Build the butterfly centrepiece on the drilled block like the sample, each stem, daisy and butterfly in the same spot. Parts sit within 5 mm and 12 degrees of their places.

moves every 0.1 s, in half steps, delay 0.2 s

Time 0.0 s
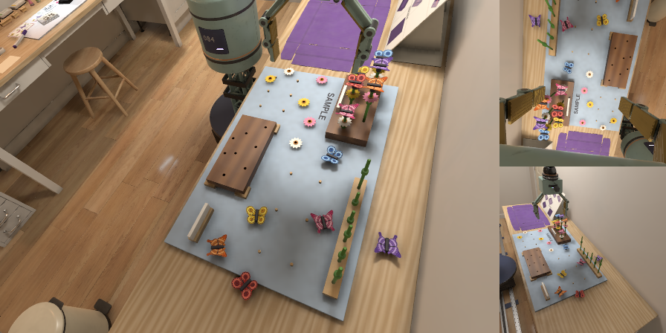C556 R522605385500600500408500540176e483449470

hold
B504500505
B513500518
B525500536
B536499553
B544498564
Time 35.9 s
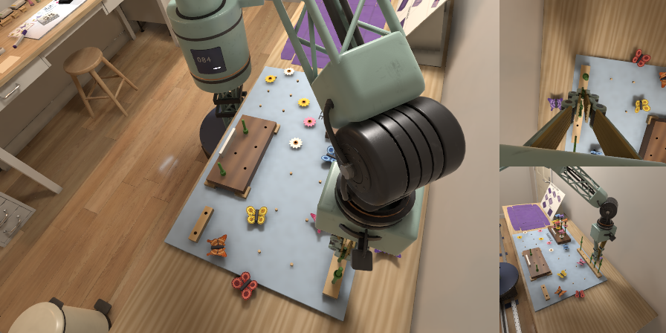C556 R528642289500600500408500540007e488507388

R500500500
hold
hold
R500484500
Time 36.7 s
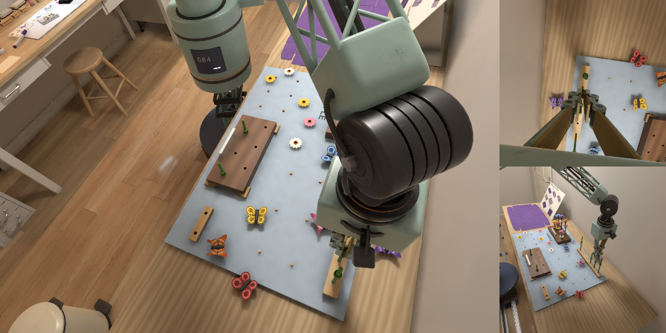C556 R528636289500600500408500540006e487504389

R451460562
R431480586
R424490598
R420494604
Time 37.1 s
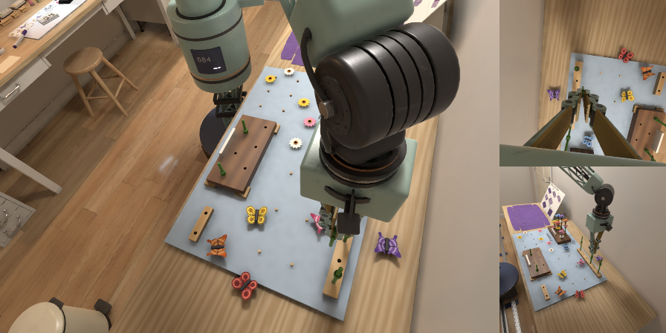C556 R519627300500600499408501540006e481488398

R418496605
R418496605
R417496606
R418496605
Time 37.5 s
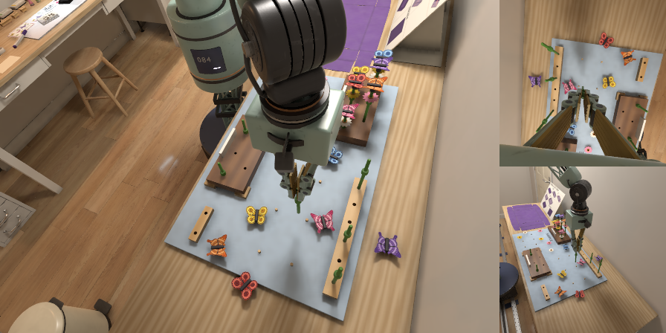C556 R503626322501600498408502540006e472469412

R418496605
R417496604
R418496605
R419496603
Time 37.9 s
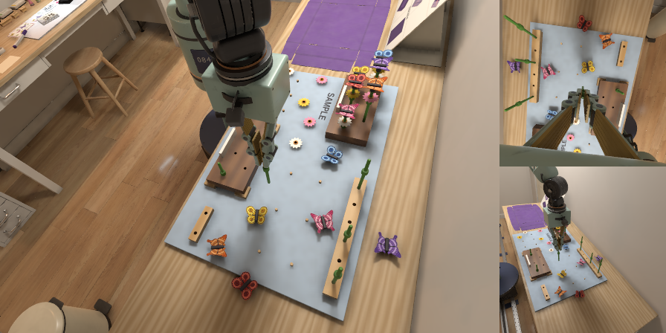C556 R488626341501600498409502540006e464459421

R423500601
R432510587
R445522570
R467534541
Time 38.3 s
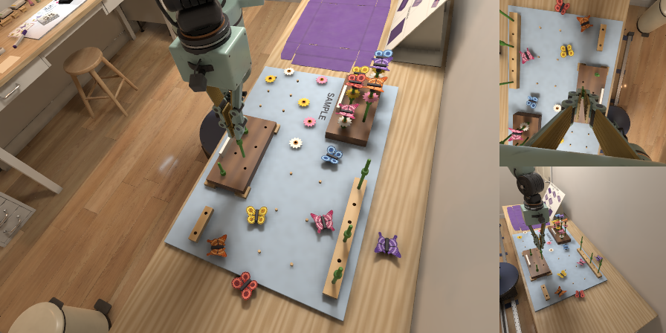C556 R470626364501600498409502540006e453447435

R482538522
R495532507
R498520501
hold
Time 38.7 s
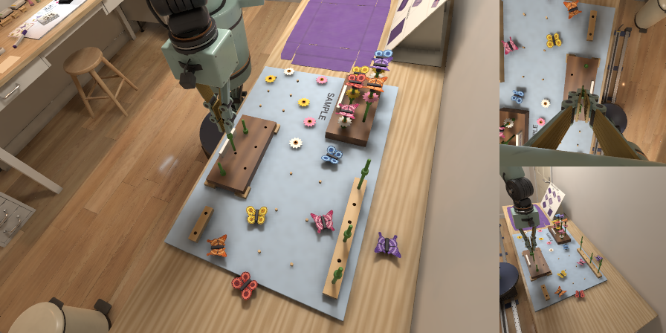C556 R465633370501600500409501540006e452449433

hold
R500500500
hold
hold
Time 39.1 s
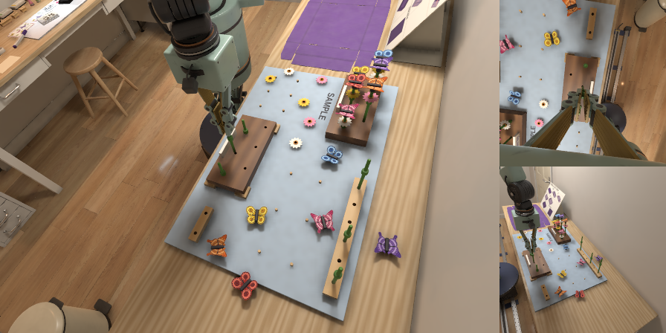C556 R465633370500600500408500540006e452449432

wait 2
R502502499
hold
R502506499
R501508502
R501510502
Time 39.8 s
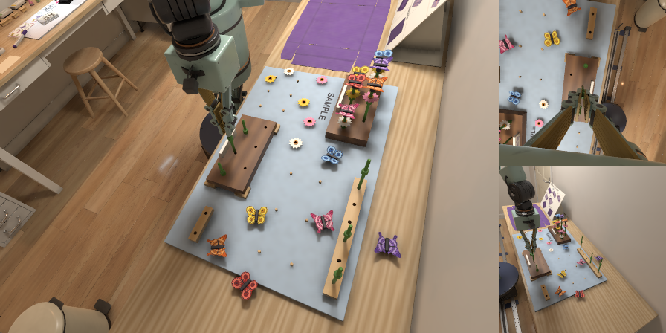C556 R465634370500600500408500540006e453450432

R500510500
R499510498
R500510500
R500510500
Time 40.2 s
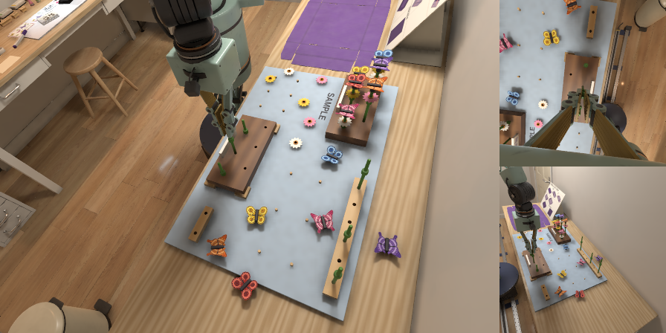C556 R465636370500600500408500540006e453451430

R502510499
R500510500
R500510500
R500510500
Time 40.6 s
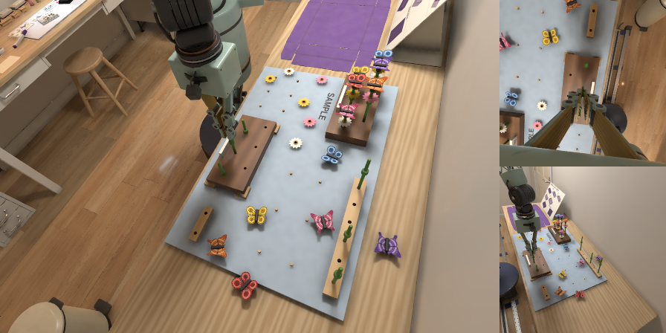C556 R465638370500600500408500540006e453452428

R500510500
R500508500
R500504500
hold
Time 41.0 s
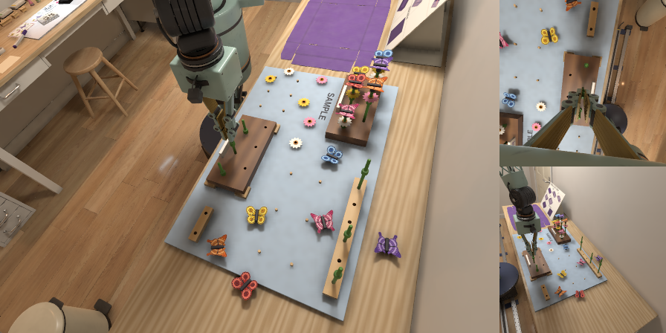C556 R465640370500600500408500540006e454453427

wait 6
R500500500500500500513
hold
hold
hold
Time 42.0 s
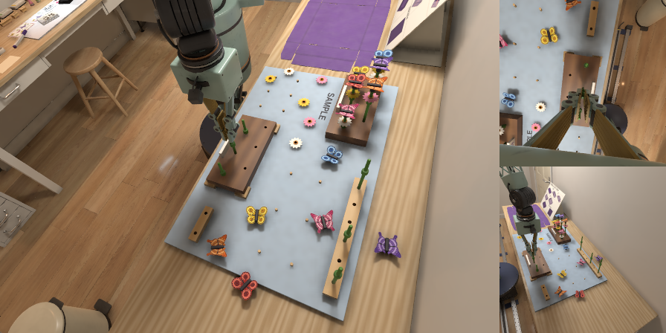C556 R465641370500600500408500540008e454453427

R500496500
R500484500
R500464500
R501442502
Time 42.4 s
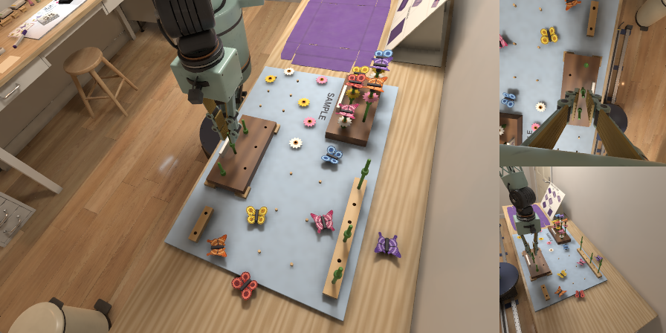C556 R465640370500600500408500540019e453452428

R508430498
R541440484500500500500
R579460465
R608478453
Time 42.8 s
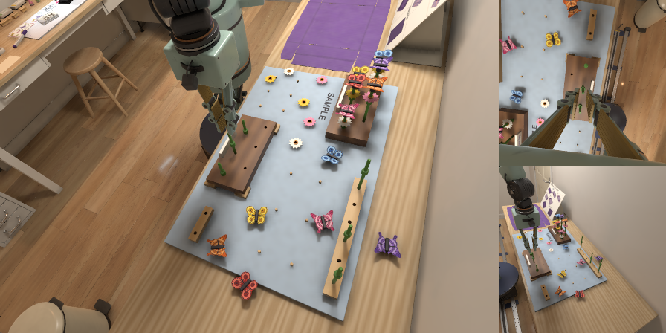C556 R467628370500600499409500540019e453446437

R620482449
R624484448
R626486448
R625486447
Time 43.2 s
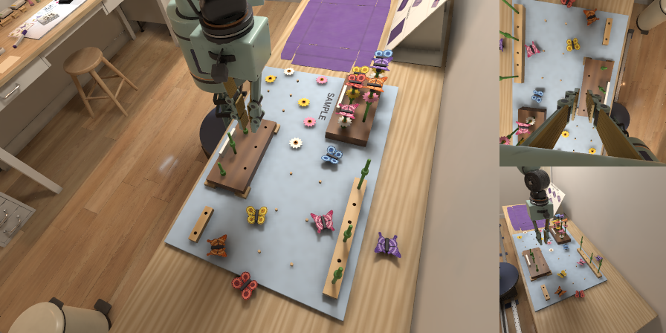C556 R489622360499600500409499541019e466450434

R626486448
R625486447
R624486449
R622486448
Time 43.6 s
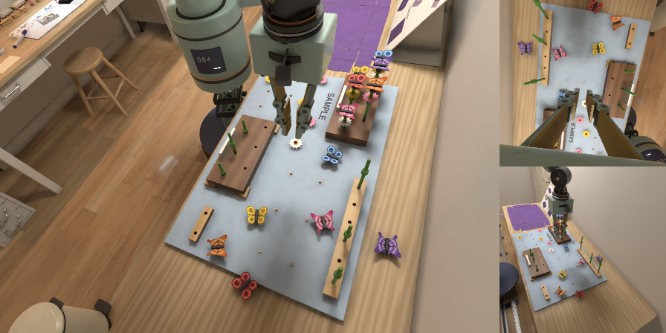C556 R514619350498600501409498540019e479458429

R616490451
R601506456
R581522464
R549538478
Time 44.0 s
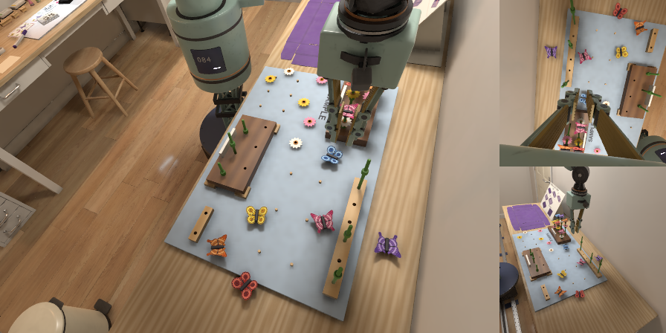C556 R539616339498600501409498540019e492468423

R523540488
R507534496
R502522499
hold
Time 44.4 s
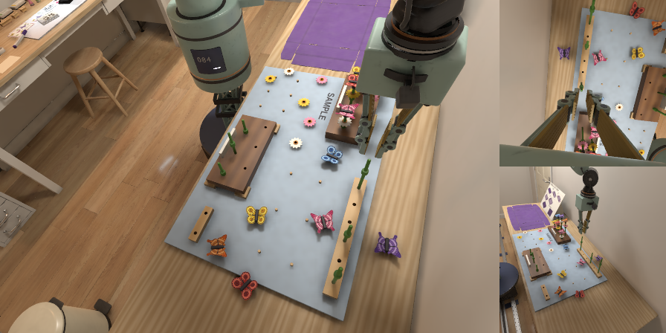C556 R548622335499600501409499540019e497474419

R500502500
hold
hold
hold
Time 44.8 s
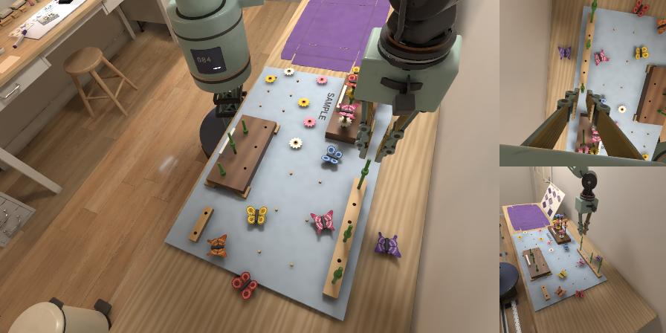C556 R548624335500600500408500540019e497474419

R501510497
R500522496
R501530497
R500530500
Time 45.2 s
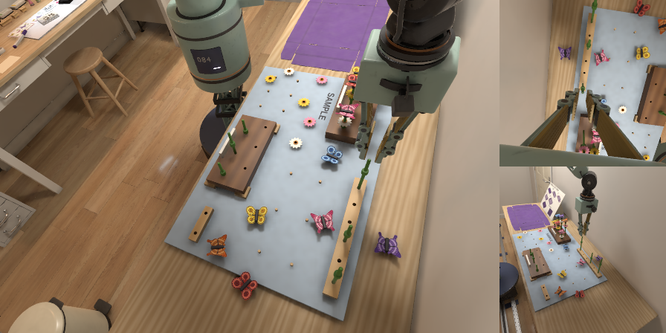C556 R548626335500600500408500540019e497475418

R500528500
R500526500
R500516500
R500510500
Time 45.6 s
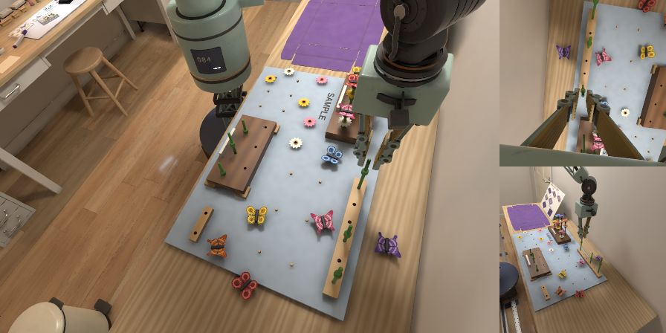C556 R548632335500600500408500540019e499478416

hold
hold
hold
R500500500500500500487
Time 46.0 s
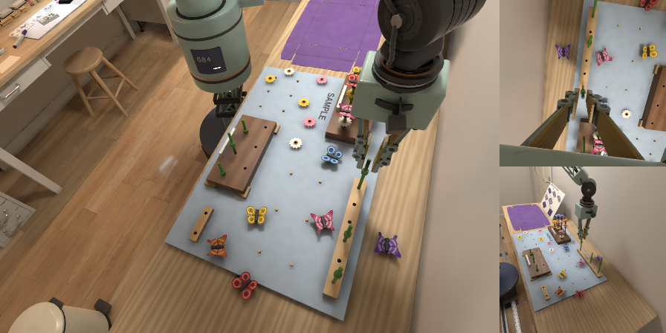C556 R548634335500600500408500540019e499478415

hold
hold
hold
hold
hold
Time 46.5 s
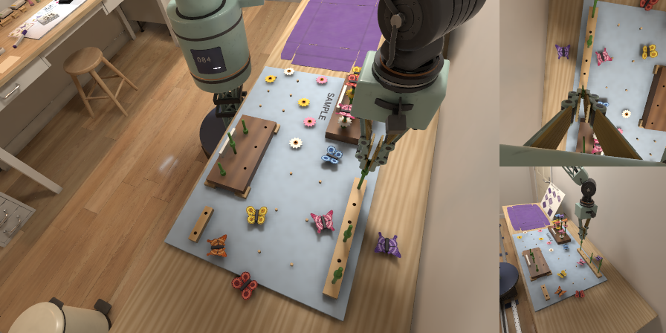C556 R548634335500600500408500540007e499478415

R500484500
R500466500
R501440502
R494430505
R462442523
R425462542500500500500
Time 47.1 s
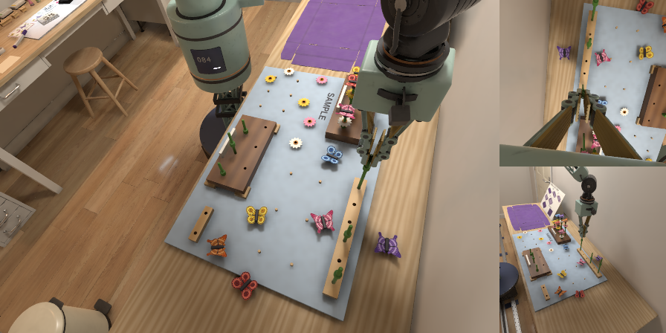C556 R548625335500600500408500540007e496473419

R397482558
R387490565
R384494569
R382494568
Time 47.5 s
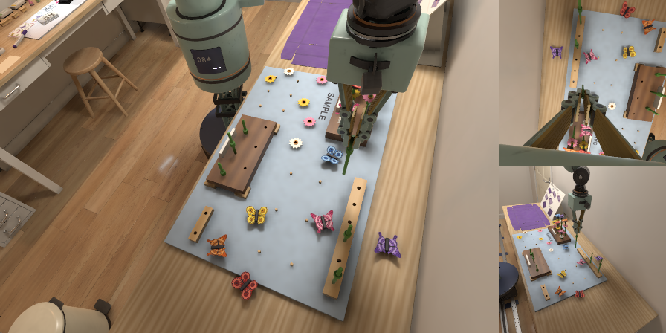C556 R535618342501600499408501540007e488463426

R382494568
R382496568
R382496568
R385496566
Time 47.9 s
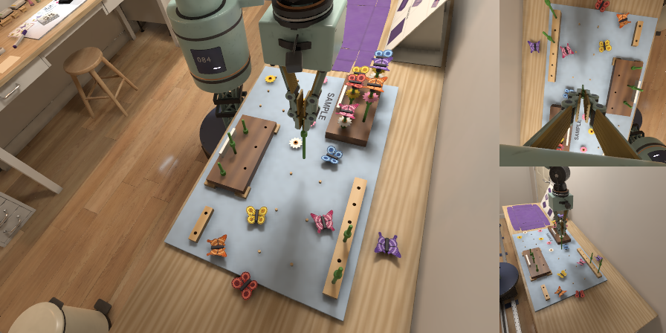C556 R511617356502600498408503540007e474451436

R401506558
R420520546
R449534528
R473538513
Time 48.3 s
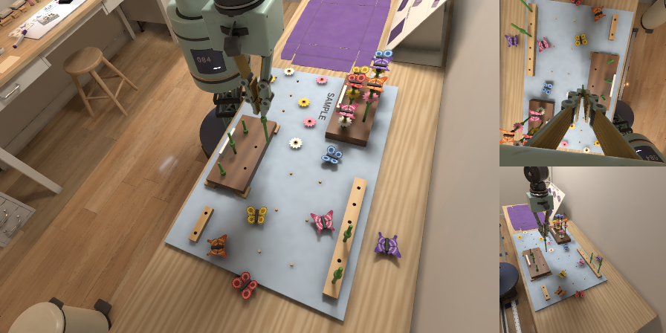C556 R488617370502600498409503540007e461443445

R491532504
R498522501
R498510501
hold
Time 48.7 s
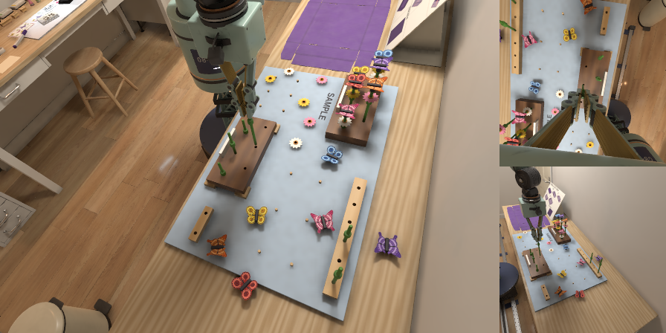C556 R481624374501600499409501540007e459445441

hold
hold
hold
hold
hold
